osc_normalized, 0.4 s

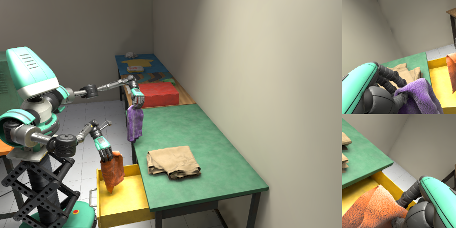R 458 -55 919, 25 -6 -97, 58 -79 20, 6, tips 9 30 124, 21 49 125, 8 53 128, -12 50 123, -27 49 109. L 552 303 1087, -3 -40 -92, -60 74 -30, 0, tips 22 -46 121, 30 -59 126, 5 -52 124, -12 -50 122, -27 -52 109. Base. Camera 875 -1353 1841, -4 90 -43, 100 5 1

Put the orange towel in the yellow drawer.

[-0.020, 0.068, -0.098, -0.009, -0.014, -0.080, 1.00, 0.000, 0.000, 0.000, 0.000, 0.000, 0.000, 0.000, 0.000, 0.000, 0.000, 0.000, 0.000, 0.000, 0.000, 0.000, 0.000, 0.000, 0.000, 0.000, 0.000, 0.000, 1.00, 0.000, 0.000, 0.000, 0.000, 0.000, 0.000, 0.000, 0.000, 0.000, 0.000, 0.000, 0.000, 0.000, 0.000, 0.000, 0.000, 0.000, 0.000]
